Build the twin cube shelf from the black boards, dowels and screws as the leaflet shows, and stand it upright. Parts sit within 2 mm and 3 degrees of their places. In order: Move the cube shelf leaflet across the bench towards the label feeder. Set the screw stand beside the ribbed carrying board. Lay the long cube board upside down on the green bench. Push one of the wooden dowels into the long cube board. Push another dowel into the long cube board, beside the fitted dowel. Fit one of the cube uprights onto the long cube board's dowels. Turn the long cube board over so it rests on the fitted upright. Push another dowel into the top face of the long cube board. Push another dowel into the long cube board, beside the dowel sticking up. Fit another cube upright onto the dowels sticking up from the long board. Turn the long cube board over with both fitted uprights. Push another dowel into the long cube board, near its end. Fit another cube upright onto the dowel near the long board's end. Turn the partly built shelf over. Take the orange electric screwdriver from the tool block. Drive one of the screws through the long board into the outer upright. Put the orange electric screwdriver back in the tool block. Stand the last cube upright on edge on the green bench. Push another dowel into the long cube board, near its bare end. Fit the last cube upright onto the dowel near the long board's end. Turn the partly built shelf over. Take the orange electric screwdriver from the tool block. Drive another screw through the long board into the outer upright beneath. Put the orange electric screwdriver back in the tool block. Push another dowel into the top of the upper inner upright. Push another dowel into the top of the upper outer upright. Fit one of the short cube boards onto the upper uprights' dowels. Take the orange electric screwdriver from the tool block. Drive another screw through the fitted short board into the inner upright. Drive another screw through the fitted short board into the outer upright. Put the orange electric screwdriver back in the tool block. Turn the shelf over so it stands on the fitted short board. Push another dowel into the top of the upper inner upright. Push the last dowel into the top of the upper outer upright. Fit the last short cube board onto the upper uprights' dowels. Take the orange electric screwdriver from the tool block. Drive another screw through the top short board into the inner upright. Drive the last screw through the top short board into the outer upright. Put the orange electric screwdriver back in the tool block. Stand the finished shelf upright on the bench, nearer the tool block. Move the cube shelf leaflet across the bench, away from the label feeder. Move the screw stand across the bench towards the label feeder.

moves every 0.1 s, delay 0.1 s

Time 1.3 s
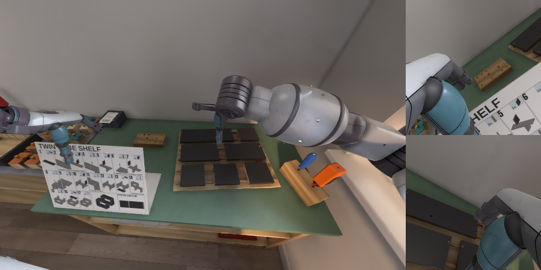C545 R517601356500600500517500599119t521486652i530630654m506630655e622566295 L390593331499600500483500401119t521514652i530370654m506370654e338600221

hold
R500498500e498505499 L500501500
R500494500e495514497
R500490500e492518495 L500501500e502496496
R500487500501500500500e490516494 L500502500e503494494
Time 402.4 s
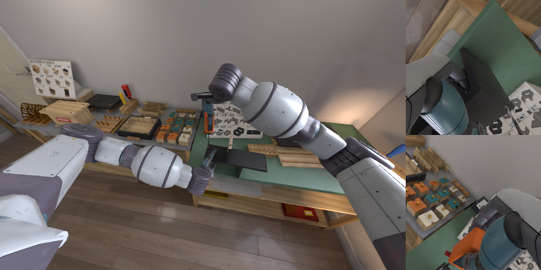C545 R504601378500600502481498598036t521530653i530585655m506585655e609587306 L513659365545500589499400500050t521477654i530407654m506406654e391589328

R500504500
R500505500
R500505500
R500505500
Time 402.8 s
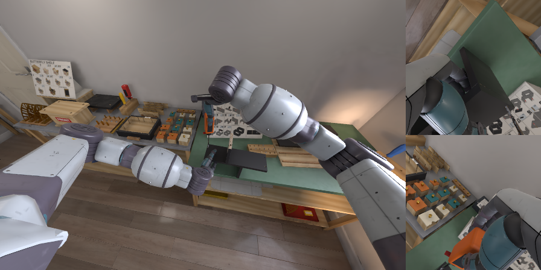C545 R504602378500600502481498598036t521530653i530585655m506585655e609588306 L513659365545500589499400500050t521477654i530407654m506406654e391589328

R500505499
R500506499
R500508500
R500510500
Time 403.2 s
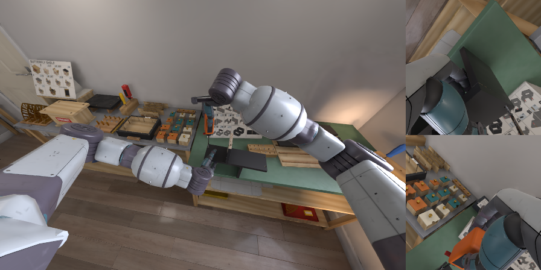C545 R504604379500600503481497598035t521530653i530585654m506585654e609589306 L513659365545499589499400500050t521477654i530407654m506406654e392589328

R500512501
R500512501t505540486m500484495
R501512501 L500500502
R501512501499501499500
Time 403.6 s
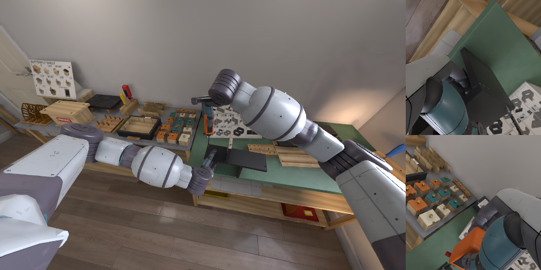C545 R504604379500600503481497598035t520530653i530585654m506586654e609589306 L513659365545500589499400500050t521477654i530407654m506406654e392589328

hold
hold
hold
hold
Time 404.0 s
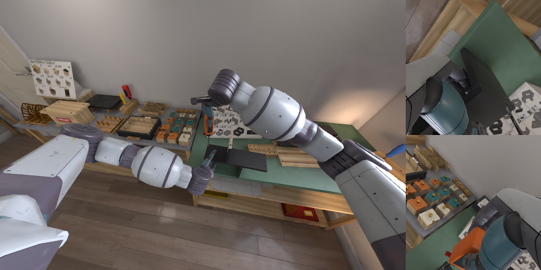C545 R504604379500600502482498598035t520530653i530585654m505586655e608589306 L513659365545500589499400500050t521477654i530407654m506406654e392590328

hold
L500499503
hold
hold
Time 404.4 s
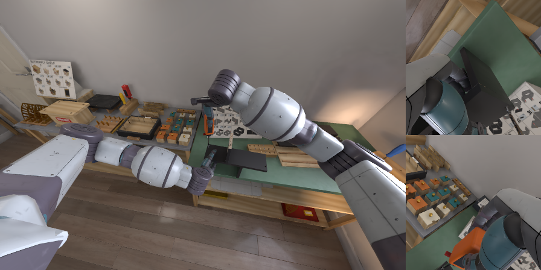C545 R504605379500600503481498598035t519530653i530585654m505586655e608589306 L513659365545500589499400500050t521477654i530407654m506406654e391589328

hold
hold
hold
R501511500
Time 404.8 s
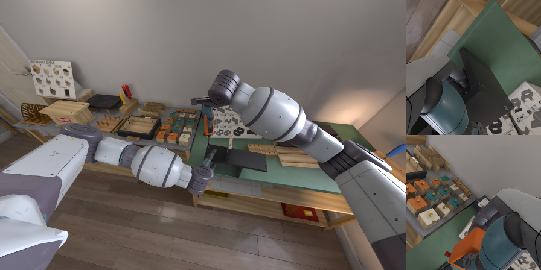C545 R504605379500600502481498598035t519530653i530585654m505586655e608589306 L513659365545500589499400500050t521477654i530407654m506406654e391589328

R501513500
R501513500e503503497
R501514501
hold
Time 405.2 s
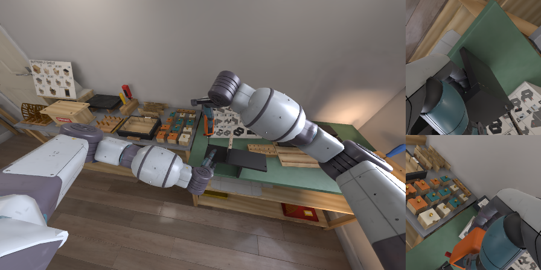C545 R504605379500600503481497598035t518530652i530585654m505587655e609589306 L513659365545499589499400500050t521477654i530407654m506406654e391589329

hold
R501514501
hold
hold
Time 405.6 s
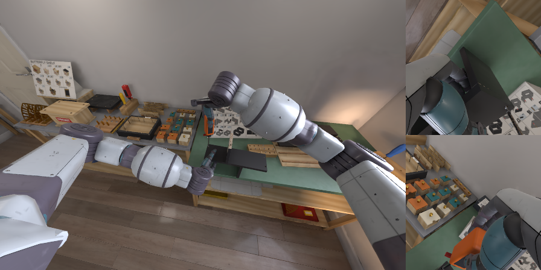C545 R504606379500600503481497598035t517530652i530585654m505587655e609589306 L513659365545499589499400500050t521477654i530407654m506406654e391589328

hold
hold
hold
hold
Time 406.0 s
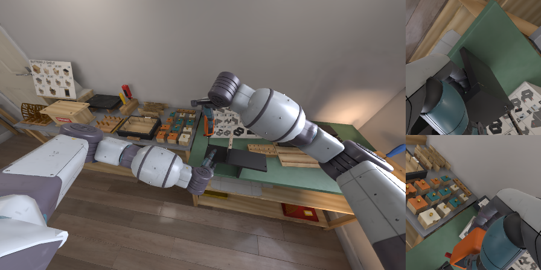C545 R504606379500600503481497598036t516530652i530585654m505587655e609589305 L513659365545499589499400500050t521477654i530407654m506406654e391589328

hold
hold
L500502501
hold
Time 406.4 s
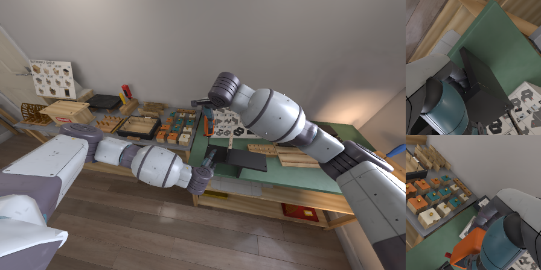C545 R504606379500600503481497598036t516530652i530585654m505587655e609589305 L513659365545499589499400500050t521477654i530407654m506406654e391589328

hold
hold
hold
R501512501 Lt500494499i499502500m500502500
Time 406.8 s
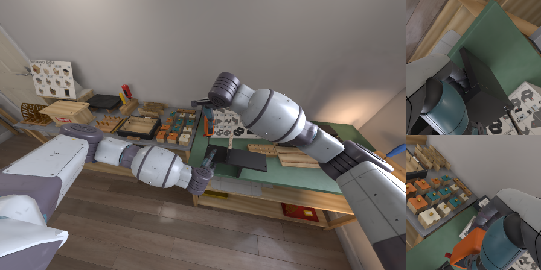C545 R504606378500600503481497598036t516530652i530585654m505587655e609589305 L513659365545499589499400500050t521477654i530407654m506406654e391589328

R501514501 Lt500492499i499504500m500505500
R501515500 Lt500493500
Li500504500m500505500
R501515501 Lt500498500i500504500m500505500
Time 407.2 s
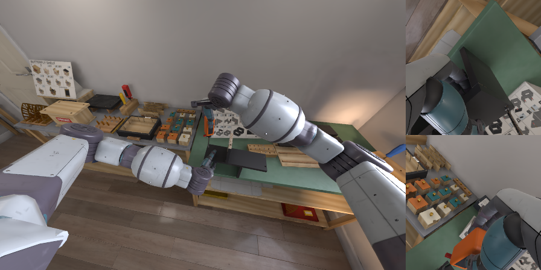C545 R504607379500600503481497598035t515531652i530584654m506588655e609590305 L513659365545499589499400500039t521470653i529411654m506411654e391589328

Lt500497500m500505500
R501515501 Lt500496500i500504500m500505500
Li500504500m500505500
R502515500 Lt500496500m499505500
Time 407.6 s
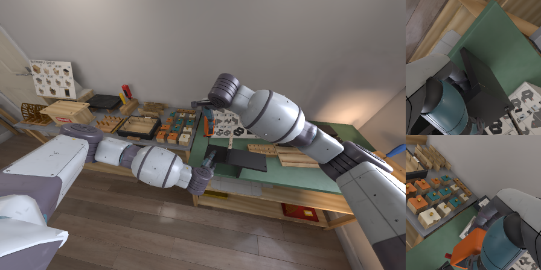C545 R504607379500600503481497598035t514530652i530584654m506588655e609590305 L513659365545499589499400500029t522466653i529416654m506418654e391589328

R502515501 Lt500496500i500504500m499505500
R501516501 Lt500496500i500504500m500505500
Lt500496500m500505500
Lt500496500i500504500m500505500
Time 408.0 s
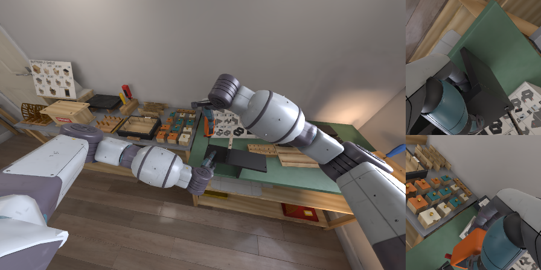C545 R504607379500600503481497598035t513530652i530584654m506588655e609590305 L513659365545499589499400500021t522463653i529420654m506423654e391589328

Lt500496500i500504500m500505500
R502516501 Lt500501500m500505500
Li500504500m500505500
Li500504501m500500499
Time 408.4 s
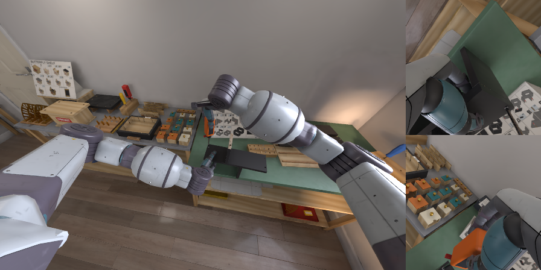C545 R504608379500600503480497598035t512530652i530583654m506588655e609590305 L513659365545499589499400500015t522462654i529424654m506428655e391589328

Li500504500m500499499
R501515500 Li500505500
Li500506500
Lt500497499i500501499
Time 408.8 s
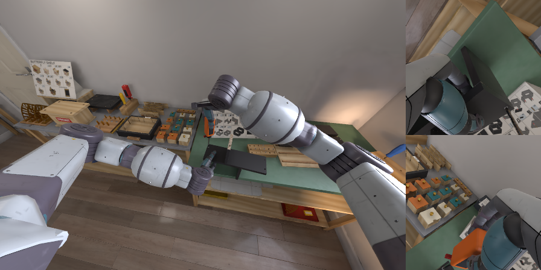C545 R504608379500600503480497598035t512530652i530583654m506588655e609590305 L513659365545499589499400500014t522463653i529429655m506428654e391589328

Lt500492498i500504498m500501499
Lt501487497i500507497m500503499
Lt501486496i500510496m501504498
hold
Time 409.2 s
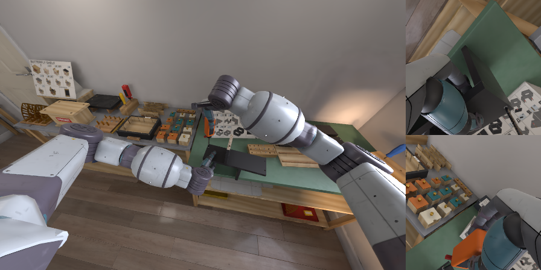C545 R504608379500600504480497598035t510530652i530582654m506589655e609590305 L513659365545499589499400500011t522460653i530429655m506428654e391589328

Lm500504499
Lm500504499
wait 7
R501510501
R501507501 L500500501
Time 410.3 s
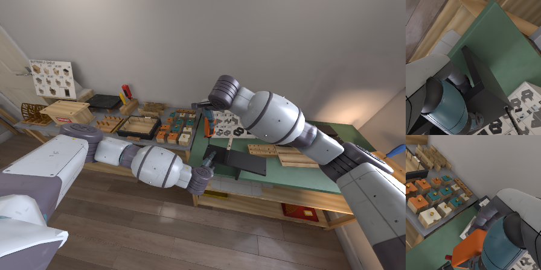C545 R504608379500600503480497598035t510530652i530582654m506588655e609590305 L513659365545499589499400500010t522460653i530430654m506429654e391589328

R501504501
R501500500
R501498500t511540486i499477492
R500495500
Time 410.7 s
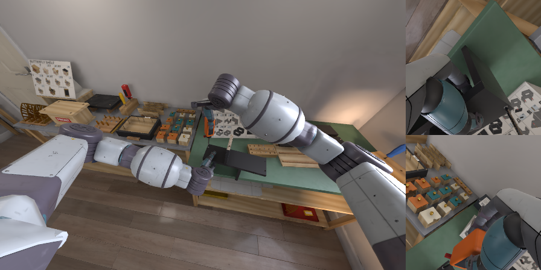C545 R504607378500600502481498598036t516529653i530583654m505586655e609590304 L513659364545500589499400500010t522460653i530429654m506429654e391589327

R500493500t505541486m501485495
R500489499
R500487499
R499484500t504541486 L500502499
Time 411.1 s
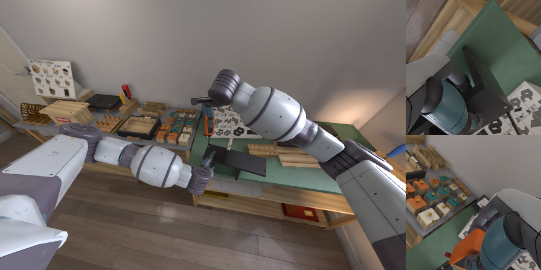C545 R504604378500600502482498598036t517529653i529584654m506586655e609589305 L513658365545499589499400500010t522459653i530429654m506428654e391589327

R499482500
R500481500e500488506
R501487500t504541486e501490504 Li500509497m500505498
R501494500
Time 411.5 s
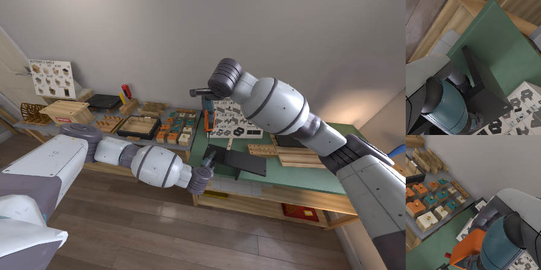C545 R504596378500600502482498598036t515529653i529583654m506586655e608585307 L513659365545499589499400500010t522459653i530429654m506428654e391589327

hold
Rt504540486
hold
hold
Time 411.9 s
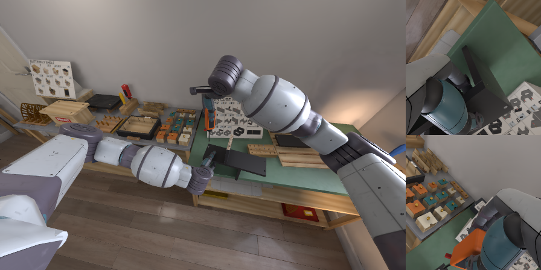C545 R504595378500600502482498598036t514529652i529583654m506587655e608584308 L513659365545499589499400500010t522459653i530429654m506429654e391589327

R500501499 L500501498
R500502500t504540486 L500501497
R500502500
hold
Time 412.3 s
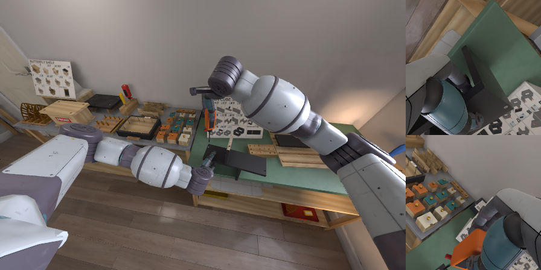C545 R504596378500600502482498598035t511530652i529583654m506588655e608584308 L513659364545499589499400500010t522459653i530429654m506429654e391589327

hold
hold
Lt502477493i499515494m501509496
L501501500500499500500t504465486i499524490m501513494
L502501501500497500500t504461483i498525488m501514493
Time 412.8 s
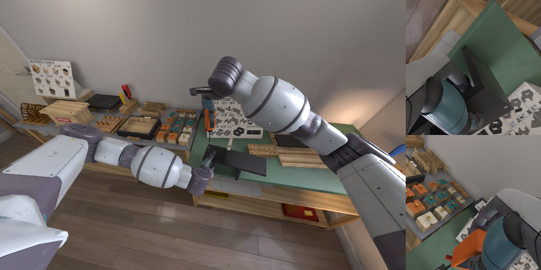C545 R504596378500600502482498598035t510530652i529583654m506588655e608584308 L513659364545499589499400500009t522459653i531430654m506429654e392589328

L502501502500496500500t504461483i496525488
L502500503500496500500t503460482
L502500502500496500500i492525488
L502501502500495500500
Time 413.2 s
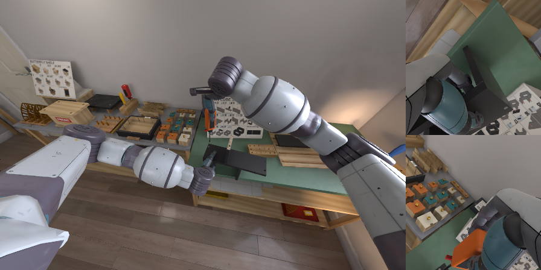C545 R504596378500600502482498598035t510530652i529583654m506588655e608584308 L513659365540500591499400500008t521459653i530430654m506430653e394591328

L502501502500495500500
L502501503500496500500e510502504
hold
hold
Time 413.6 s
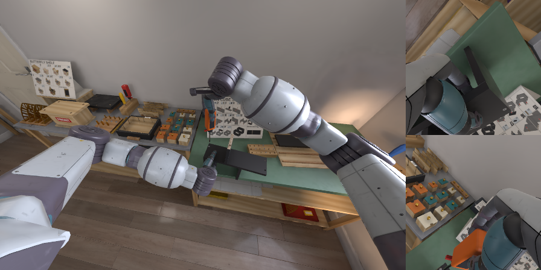C545 R504596378500600502482498598035t510530652i529583654m506588655e608584308 L514659366536500593499400500008t521459653i530430654m506430653e396592329

L500501500500499500500
Rt506539487m501482494
hold
Lt507463484i499522490m500512494
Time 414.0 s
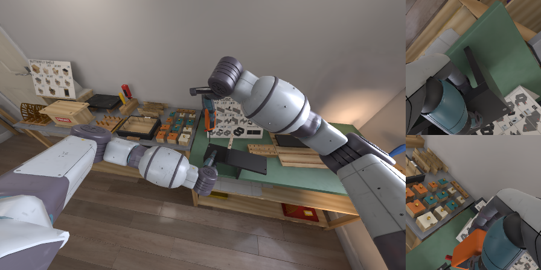C545 R504596378500600502482498598035t510530652i529583654m506588655e608584308 L514659366535499594499400500008t521459653i530430654m506430653e397592329

Lt506469488i499518492m500510495
Lt505474491i500515494m500508496
Lt505478493i501512496m501507497
Lt505480493i500511496
Lt504481494m501506498
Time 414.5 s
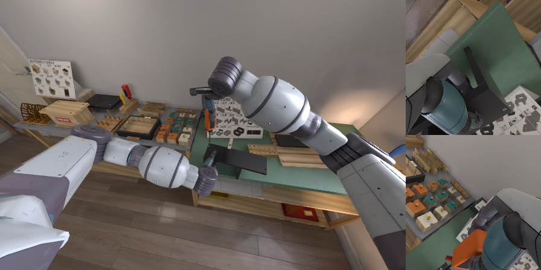C545 R504596378500600502482498598035t509530651i529582654m507588655e608584308 L514659366535499594499400499009t522460653i530430654m506430653e397592329

Lt504482495i499510496
R500498500 Lt504484495i500509497m500505498
R500491500
R500481500 Lt504484495i500508497
R500467500
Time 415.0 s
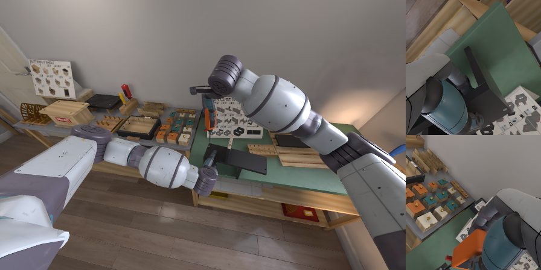C545 R504594378500600502482498598035t509530651i529582654m507588655e608584308 L514659366535499594499400500010t522460653i530430654m506430653e397592329

R499455500 Lt504484496
R499448500e494469513
R499448500e494468512
R500459500e495475509
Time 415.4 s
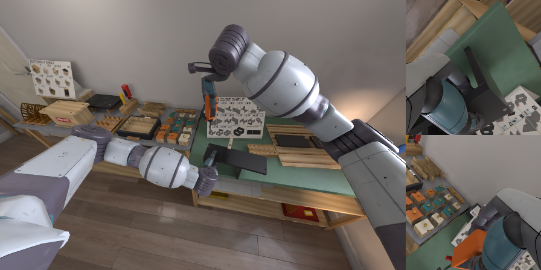C545 R504576378500600502482498598035t509530651i529582654m507588655e606575312 L514659366535499594499400499010t522460653i530430654m506430653e397592329

R500472500e496484507
R500487500e498492504
R500493501t509539487i500478492
hold
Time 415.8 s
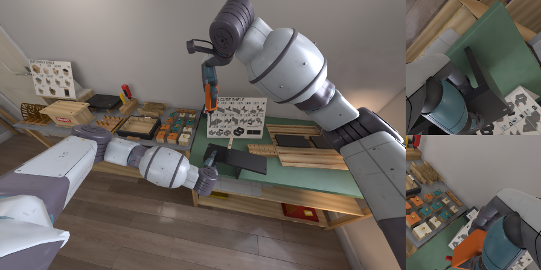C545 R504567378500600502482498598035t509530651i529582654m507588655e604567315 L514659366535499594499400499010t522460653i530430654m506430653e397592329

hold
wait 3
R499498500
hold
hold
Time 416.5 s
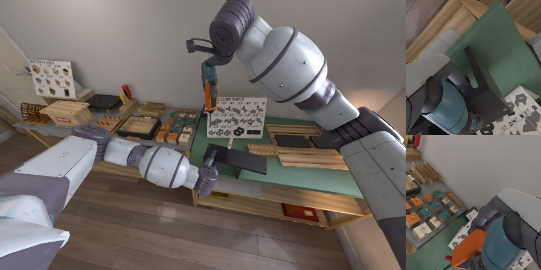C545 R504566378500600502482498598035t510530652i530582654m507588655e604567315 L514659366535499594499400499010t522460653i530430654m506430653e397592329

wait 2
L499500501
L498500501i499507498m500504499 B500499500
L497500501 B500497500
L497500501 B500496500
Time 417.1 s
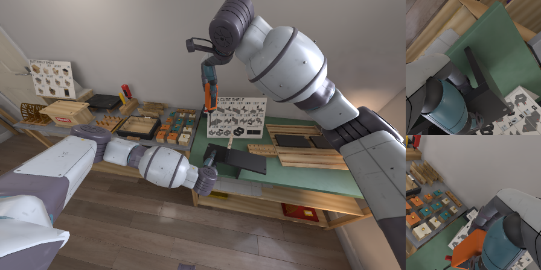C545 R504566378500600502482498598035t510530652i530582654m507588655e604567315 L513659366535499594499400500010t522460653i530430655m506430653e397592329

L496500501 B500496500
L495500501 B500495500
L494500502 B500494500
L493501502 B500493500
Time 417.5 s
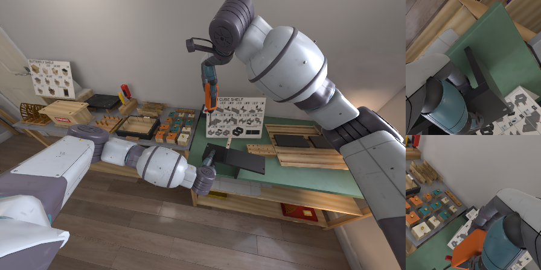C545 R504566378500600502482498598035t510530652i530582654m507588655e604567315 L511659367535499594499400500010t522460653i529430655m506429654e395591328

R501499500 L492500502 B500492500
L491500502 B500491500
Rt510539487i500478492 L491500503 B500490500
L490501503 B499489500
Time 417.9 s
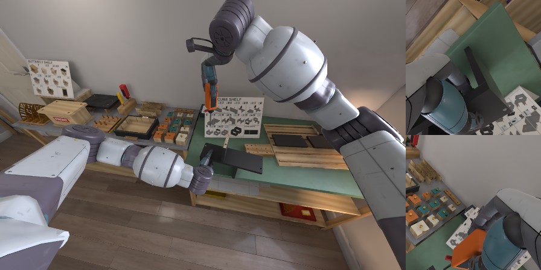C545 R504566378500600502482498598035t510530652i530582654m507588655e603567315 L508659367535499594500400500010t522460653i529430655m506429654e392590328

L489501503 B499488500
L488500502 B500488500
L488500502 B500487501
L487500503 B500486501
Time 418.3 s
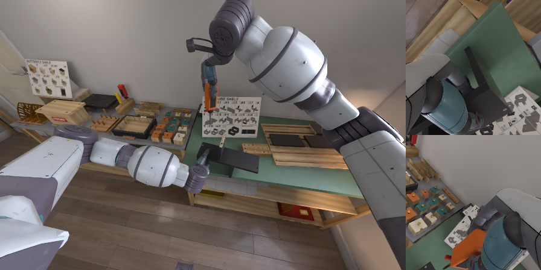C545 R504566378500600502482498598035t511530652i531582654m507588655e603567316 L503659369535499594500400500010t522460653i529430655m506429654e387589326

L486500503 B500485500
L485500503 B500485500
L485501503 B499485500
L485501503 B499484500
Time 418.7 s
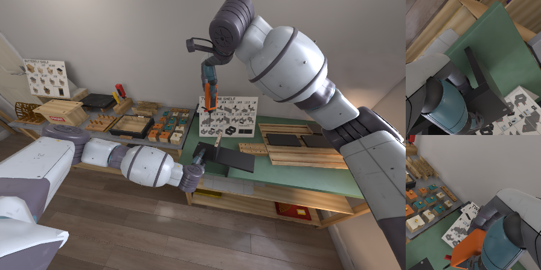C545 R504566378500600502482498598035t511530652i531582654m507588655e603567315 L498659370535499594500400500010t522460653i529430655m506429654e382587324

L483500503 B500483500
L483500503e487492494 B500483500
L484501504e487491494 B500483500
L483500504e486492493 B500483500
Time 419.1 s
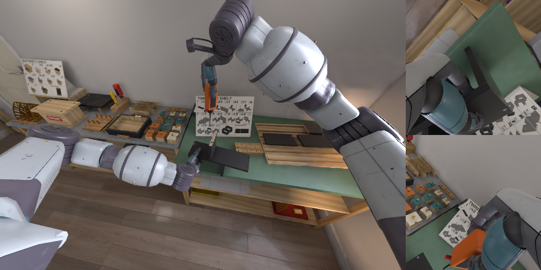C545 R504566378500600502482498598035t511530652i531582654m507588655e603567315 L491659371535499594500400500010t522460653i529430655m506430654e376585321

L482500503 B500482501
L482501503 B499482501
L482501504 B499482500
L482500503 B500482500
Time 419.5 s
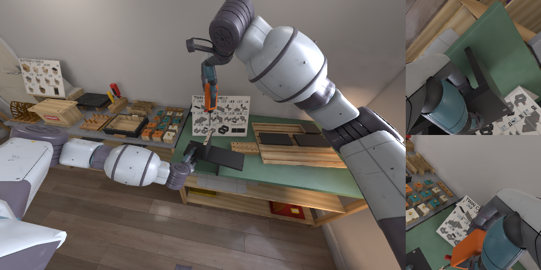C545 R504566378500600502482498598035t511530652i531582654m507588655e604567315 L483659373535499594500400500010t522460653i529430655m506430654e370581316

L481500503 B500481500
L482501504 B500481500
L482501504 B500482500
L483500503 B500482500
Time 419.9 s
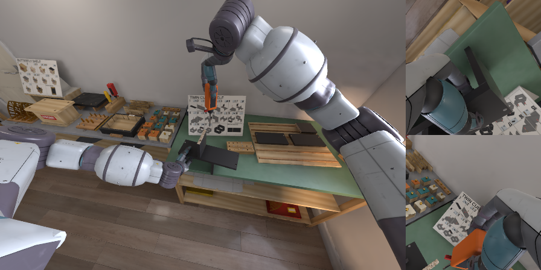C545 R504566378500600502482498598035t511530652i531582654m507588655e604567315 L475659374535499594500400499010t522460653i529430655m506430654e364579312

L483501504 B499482500
L483501504 B499482500
L484500503e489491492 B500483500
L484500503 B500483500
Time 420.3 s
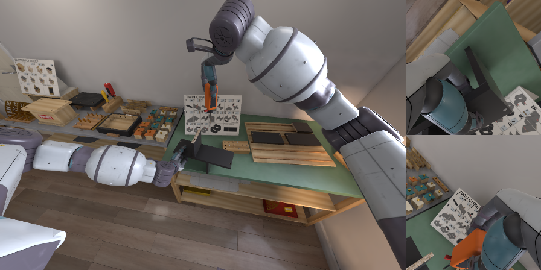C545 R504566378500600502482498598035t511530652i531582654m507588655e603567316 L469659375535499594500400499010t522460653i529430655m506430654e359577309

L484501504 B500483501
L484501504 B500483501
L484500503 B500484500
L485500503 B499485500
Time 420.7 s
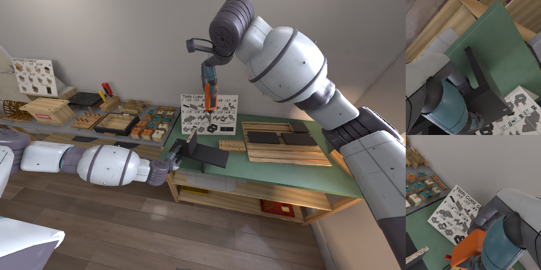C545 R504566378500600502482498598035t511530652i531582654m507588655e603567316 L463659377535499594500400499010t522460653i529430655m506430654e355574306

L486501504 B499486500
L486501503 B500486500
L486501503 B500487500
L488501503 B500487500
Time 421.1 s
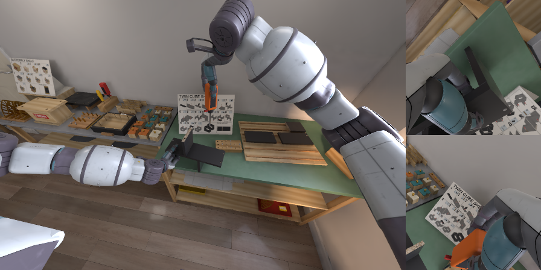C545 R504566378500600502482498598035t511530652i531582654m507588655e603567316 L457659378535499594500400499010t522460653i529430655m506430654e352572302

L488500503 B500488500
L489500502 B500489500
L490501503 B500490500
L491501503 B499490500
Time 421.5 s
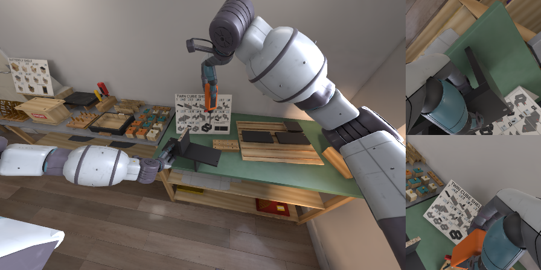C545 R504566378500600502482498598035t511530652i531582654m507588655e603567315 L452659379535499594500400500010t522460653i529430655m506430654e349570299

L492501502 B499491500
L493500501 B500492500
L494500501 B500493500
L495501501 B500494500
